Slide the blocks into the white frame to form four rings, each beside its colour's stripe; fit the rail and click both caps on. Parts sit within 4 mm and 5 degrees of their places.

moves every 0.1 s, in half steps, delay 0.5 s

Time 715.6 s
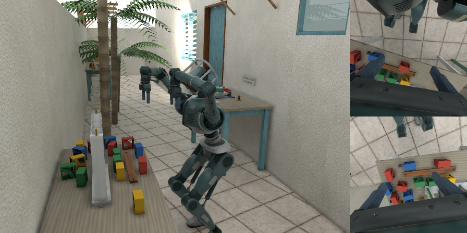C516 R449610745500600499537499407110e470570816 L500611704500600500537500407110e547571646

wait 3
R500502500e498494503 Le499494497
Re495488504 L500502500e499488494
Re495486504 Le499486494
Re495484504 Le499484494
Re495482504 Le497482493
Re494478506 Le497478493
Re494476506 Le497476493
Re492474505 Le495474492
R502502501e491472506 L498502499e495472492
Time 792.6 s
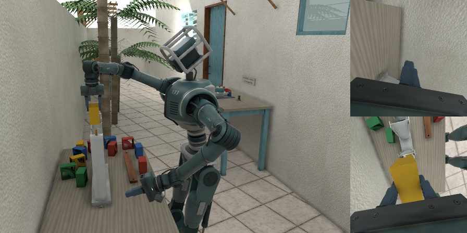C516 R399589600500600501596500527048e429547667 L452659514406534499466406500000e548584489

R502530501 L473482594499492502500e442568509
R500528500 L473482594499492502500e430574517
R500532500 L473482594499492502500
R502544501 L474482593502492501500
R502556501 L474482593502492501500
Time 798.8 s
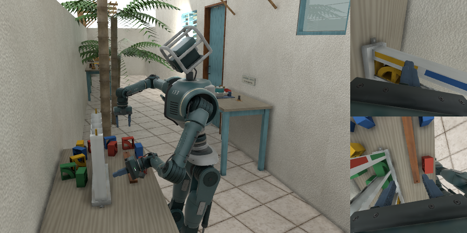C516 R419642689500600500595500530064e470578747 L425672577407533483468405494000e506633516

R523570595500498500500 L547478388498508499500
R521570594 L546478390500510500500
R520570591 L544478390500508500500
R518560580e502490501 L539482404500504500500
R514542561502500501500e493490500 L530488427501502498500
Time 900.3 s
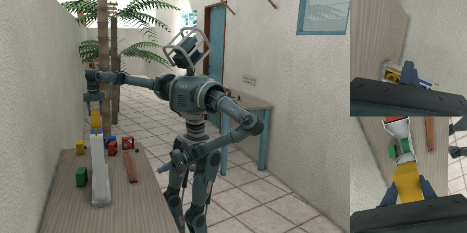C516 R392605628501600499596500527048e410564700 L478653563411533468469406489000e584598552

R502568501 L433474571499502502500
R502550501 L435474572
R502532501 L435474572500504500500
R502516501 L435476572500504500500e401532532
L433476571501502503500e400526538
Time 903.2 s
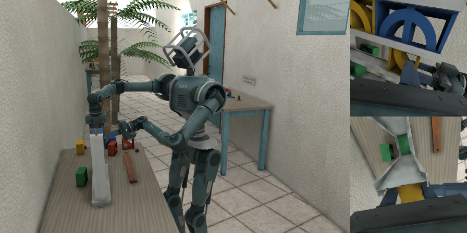C516 R392635628500600499596500526048e409577701 L406635624408531474470405492000e505627581

hold
hold
R501498498500500500516
L501500498
hold
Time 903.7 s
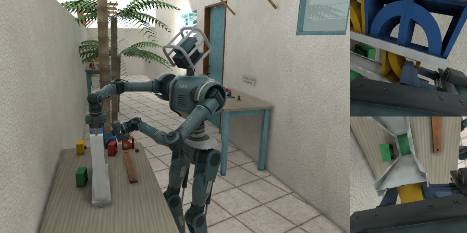C516 R392635628500600499596500526048e409577701 L397636622408531474470405492000e501625584

R501500503
R501498503 L500500500
R500478500 L500518500
R500452500 L502544501
R500422500 L503566499e511520509
R500406500 L501580498e512522515
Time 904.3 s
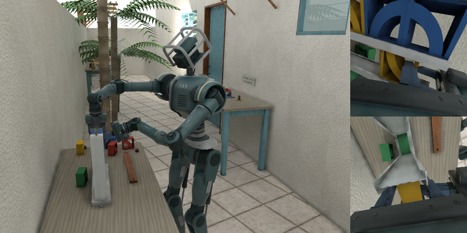C516 R392635627501600499596500526064e409577701 L397637622408531475470405492000e501625584

R500416500 L500586500e513526520
R500438500 L500586500e511526524
R500466500 L500586500e509524527
L501586498e507520530
L501586498e505520534
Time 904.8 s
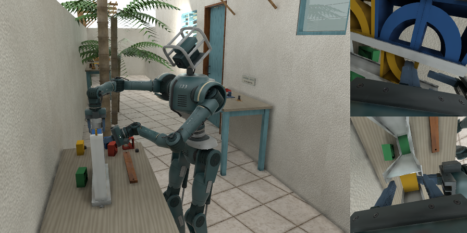C516 R392622628501600499596500526064e409570701 L397648622408531474470405492000e504629586

L499584497e500518538
L500576500e497514538
L502566501e495510537
L501548498e493506529
L501534498
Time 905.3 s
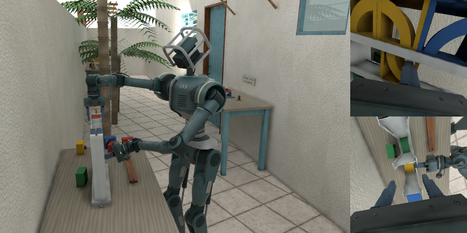C516 R392610628501600499596500526064e410566700 L397672622408531474470405492000e506635594

L500526500
L504522500
L520506506
L538494507
L554484497
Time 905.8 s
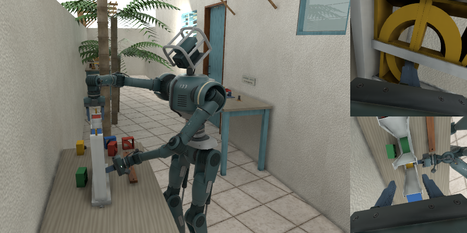C516 R392610628501600499596500526064e410566700 L397690622408531475470405492000e505638603

L568478482
L582472457500498500500
L590468436e576494406
L593466421500498500500e580482404
L590466418501496498500e585474412
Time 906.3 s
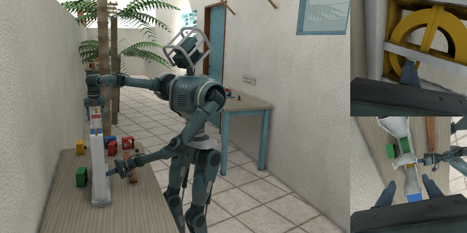C516 R392610628501600499596500526064e410566700 L403692623408531475470405492000e511641599

L590468418e588468421
L591468416500496500500e590460429
L590468415e591452435
L589468416500496500500e593444443
L590468418e593438450
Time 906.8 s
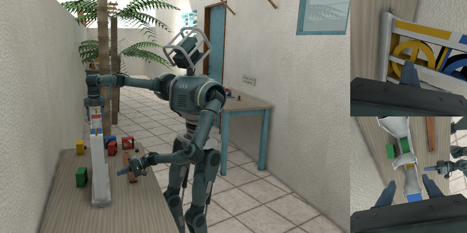C516 R392610628501600499596500526064e410566700 L426684607409532473470405491000e532638575

L590468418500498500500e593430457
L590468418501496498500
L589466416
L589468416500496500500
L590468418
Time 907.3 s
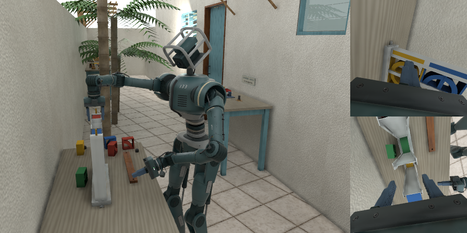C516 R392610628501600499596500526064e410566700 L451675585410533471469405490000e558624558

L589468419500498500500
L584470423501498498500
L565476439
L546484458500498500500
L524492477
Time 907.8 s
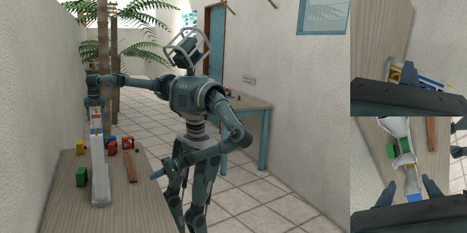C516 R392610628501600499596500526064e410566700 L477666562411534468469406488000e583601552

hold
hold
hold
hold
hold
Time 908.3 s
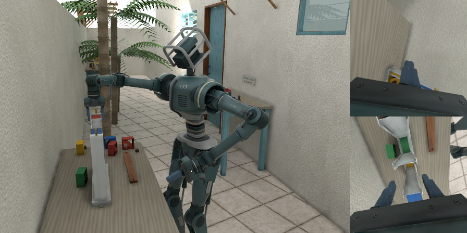C516 R392610628501600499596500526064e410566700 L495659546412534468468406488000e594585555

L497500501
hold
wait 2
B499499501
B496496505
B493492510
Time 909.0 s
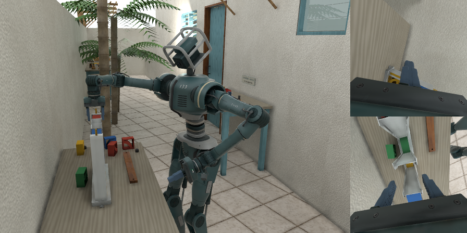C516 R392610628501600499596500526064e410566700 L494659545412534467468406488000e593585555

B489489514
B485485519
B482481524
B479477528
B476474532
B474471535
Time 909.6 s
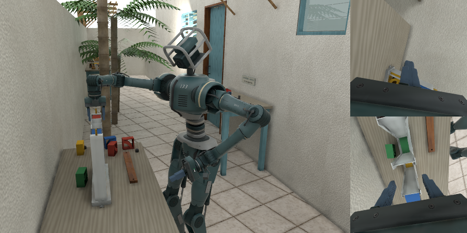C516 R394610628501600499596500529064e410566701 L498659549413534465468406487000e597585561

B472469538
B469467541
B467465544
B467463546
B466461547
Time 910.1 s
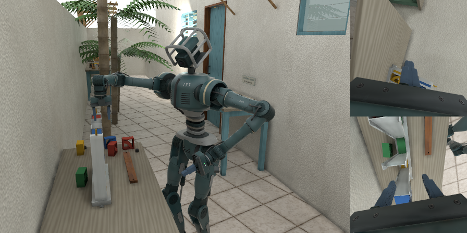C516 R402610631501600500592500540064e409566705 L515659564417534455470406483000e611585587

B465461548
B465461548
B465461548
B465461547
B466462546
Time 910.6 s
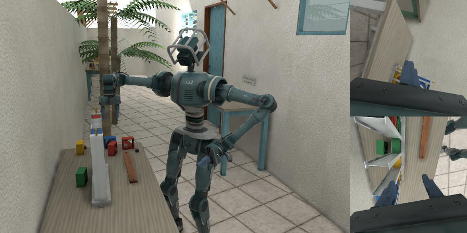C516 R413610637501600500584500555064e408566711 L536659590426534442473406479000e627585629

B468464544
B469466542
B471469539
B473471536
B476474533
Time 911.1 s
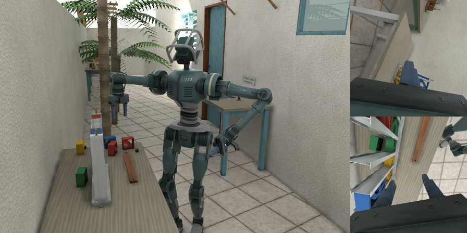C516 R423610645501600500572500569064e405566717 L553659622438534429478406474000e635585677

B479477529
B482480525
B485484520
B488488516
B491492511
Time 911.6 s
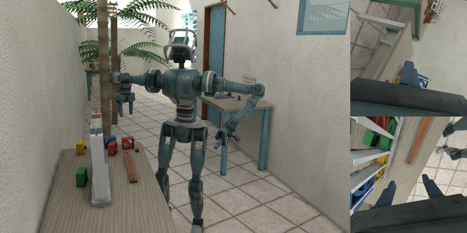C516 R431610653501600500561500579064e402566722 L562659649449534421482406471000e636585715

B495495506
hold
hold
hold
hold
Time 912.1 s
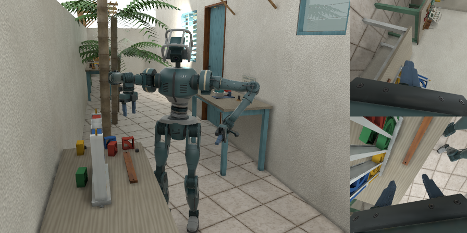C516 R434610657501600500555500583064e400566724 L565659663455534417484406470000e634585734

hold
hold
hold
R494474506500498500500
R481448514500496500500
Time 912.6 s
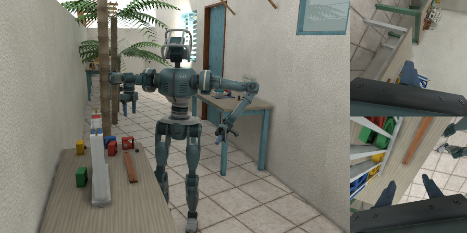C516 R434610657501600500555500583064e400566724 L566659663455534417484406470000e634585735

R459444535500490500500
R433454557500482500500
R414472571500470500500
R407488579500458500500
R405504582502452501500
R405514582502448501500
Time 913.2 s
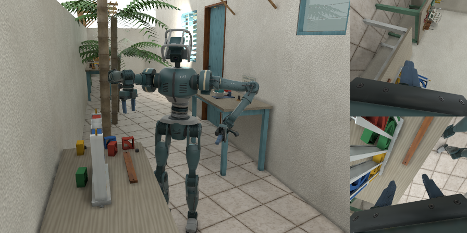C516 R431603660501600500553500585064e397563727 L566659663455534417484406470000e634585735

R406526580503446499500
R407532579503446499500
R409538577502446501500
R411542576500446500500
R411546576500446500500
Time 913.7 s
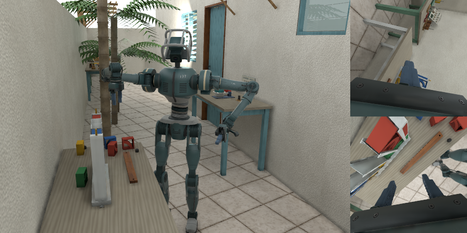C516 R410598678501600499525500597064e382565745 L565659663455534417484406470000e634585735

R412550575502446501500
R413552573502446501500
R413552573500446500500
R413554573500446500500
R415556574500444500500
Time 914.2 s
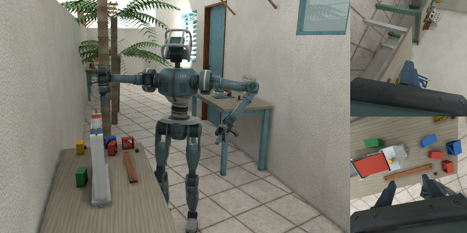C516 R381609702501600500469500595064e371574776 L566659663455534417484406470000e634585735

R413556573500444500500
R414558571500446500500
R418564569500446500500
R422570567500446500500
R428580561500446500500e504508512 Le500498500
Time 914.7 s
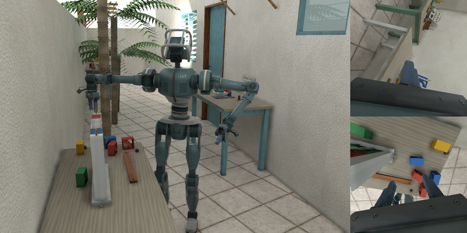C516 R359622720500600500430500571064e371578794 L566659663455534417484406470000e634585735

R435590558500446500500
R444598547500448500500
R453606541500454500500
R466612528499466502500
R477612521499476502500
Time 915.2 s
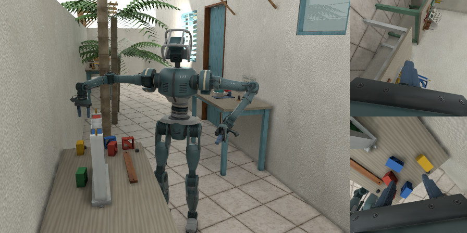C516 R336640740501600500404501528064e373578804 L566659663455534417484406470000e634585735

R488590511500486500500
R495562504
R499532502
hold
hold
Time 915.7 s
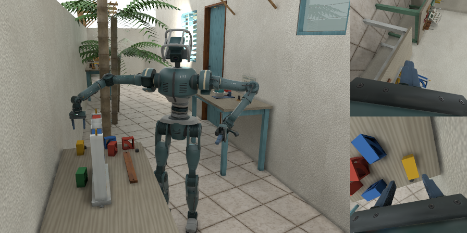C516 R321671752500600500402500483064e371582794 L565659663455534417484406470000e634585735

R501500498
R501504498
R500526500
R502548501500502500500
R502552501
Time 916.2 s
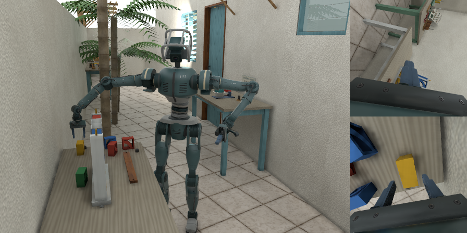C516 R320683754500600500402500479064e371586788 L565659663455534417484406470000e634585735

R500546500
R500540500
R500536500500500500460
R499522502500500500460
R500506500500500500460
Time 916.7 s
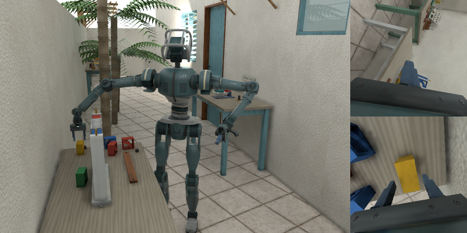C516 R320691754500600500402500479064e371590783 L565659663455534417484406470000e634585735

R501498498500500500460
R500498500500500500460
R500498500500500500490
R500498500500500500490
R500498500500500500490
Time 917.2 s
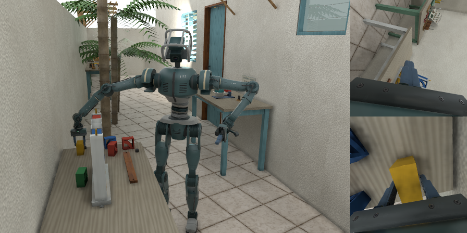C516 R320699754500600500402500479048e373597779 L565659663455534417484406470000e634585735

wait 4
R498476499
R498448499
R500416500
R503392499
R505386496
R511394490
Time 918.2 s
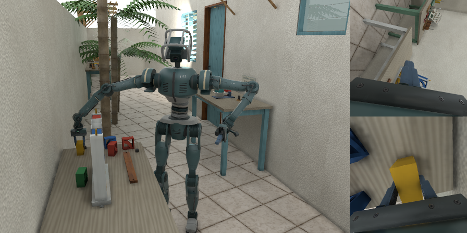C516 R320697753500600500402500479048e372595780 L565659663455534417484406470000e634585735

R533406474499506502500
R558414457499512502500
R577426442498518499500
R588438435498528499500e505500515
R593446431500538500500e502502501
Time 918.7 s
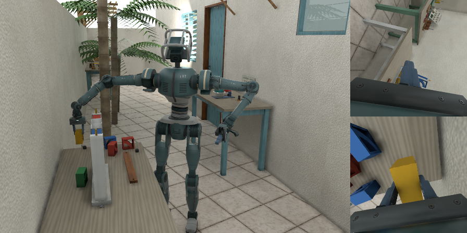C516 R321671753500600500402500480048e372581797 L565659663455534417484406470000e634585735

R596450431500544500500e499502487
R599454430498546499500
R599456430498546499500
R598456432498548499500
R599456430498548499500
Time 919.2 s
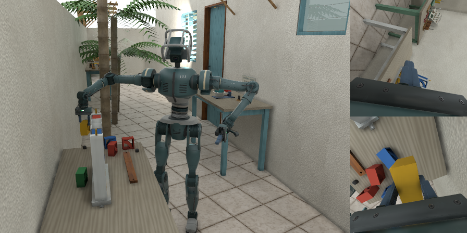C516 R342652738499600500400499502048e373580804 L565659663455534417484406470000e634585735

R599456430500548500500e491492433
R599456430500548500500e493484425 Le501498498
R597456429498548499500e498482421
R596456431498548499500e504484412
R598456432501548498500e510482407
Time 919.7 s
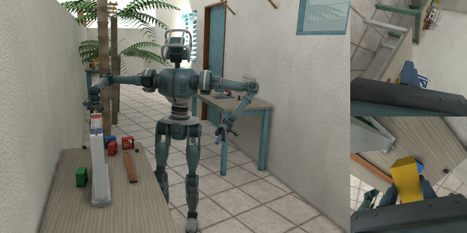C516 R369640719500600500411500545048e371579794 L565659663455534417484406470000e634585735

R597456433500548500500e517480402
R596456431499548502500e525474405
R596456431498548499500
R596454431498548499500
R598454432500548500500
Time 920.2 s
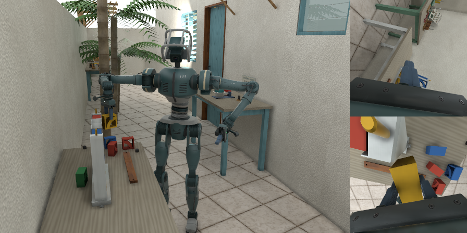C516 R394629702500600500436500577048e371576776 L565659663455534417484406470000e634585735

R596456431500548500500
R596456431497548501500
R596456431497548501500
R598454432498546499500
R598454432500542500500
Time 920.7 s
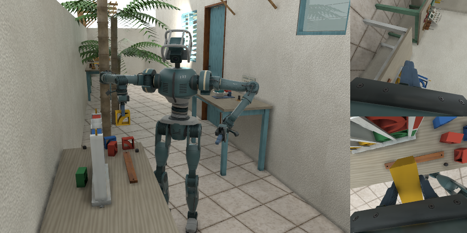C516 R423616681500600501481499598048e383568744 L565659663455534417484406470000e634585736

R596456431500536500500
R595456432497528501500
R588458435497520501500
R570466450
R549476465
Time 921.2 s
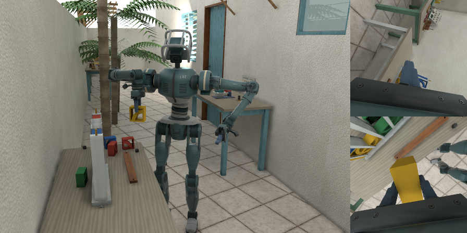C516 R451604662500600501524499597048e406560721 L565659663455534417484406470000e634585735

R522486483
R505494496500502500500
hold
hold
hold
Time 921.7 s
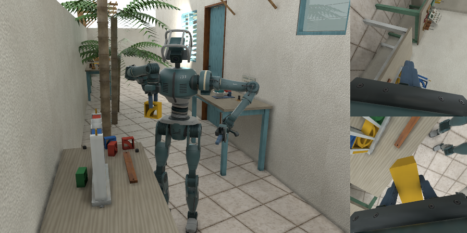C516 R472595647500600500539500592048e435556711 L566659663455534417484406470000e634585735

hold
B501501498
R500496500 B504504494
B508508487
B512512480
B516516473
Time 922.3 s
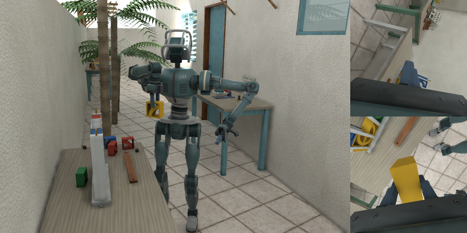C516 R473595647500600501540499592048e437556710 L565659663455534417484406470000e634585735

B520519467
B524523461
B527526456
B529528452
B532530448
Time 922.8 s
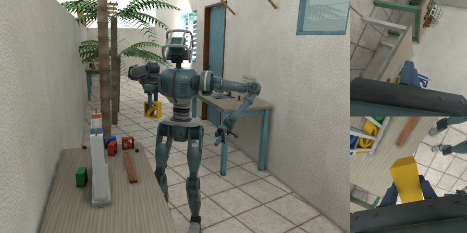C516 R469595643500600500545500589048e436556708 L562659654450534420482406471000e635585722

B534532444
B536533441
B537534439
B538535439
B538535439
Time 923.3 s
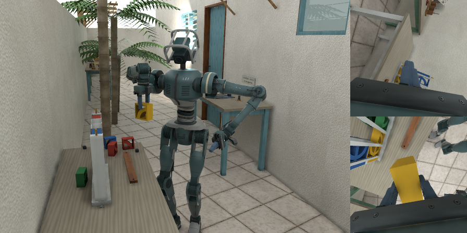C516 R455595633500600500560500580048e434556703 L549659627437534430477406474000e632585682

B538535439
B537534440
B536533442
B534531445
B531529448
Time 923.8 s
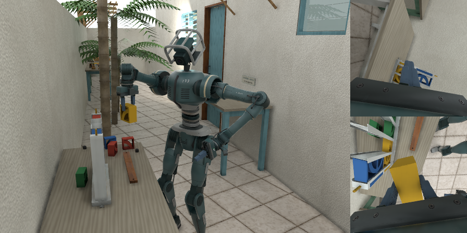C516 R434595624500600500577500564048e430556697 L524659596423534447472406480000e617585630

B529527452
B526525457
B522522463
B518518469
B515514475
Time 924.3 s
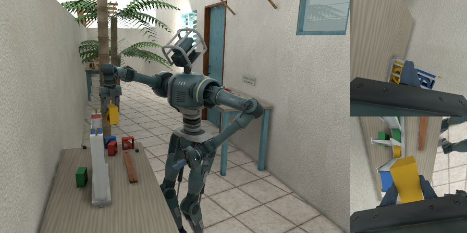C516 R414595620500600500588499547048e426556693 L497659575414534463469406486000e598585593

B511511482
B507507489
B503503495
R503496502499500502500
R501496503
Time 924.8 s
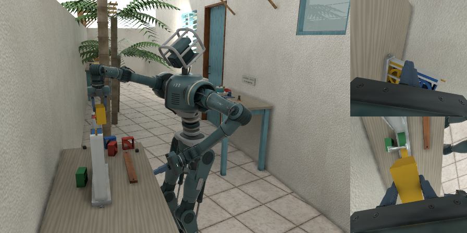C516 R399595620500600500594499533048e421556690 L474659563409534477467406491000e573585562

hold
hold
hold
hold
R485496516500504500500
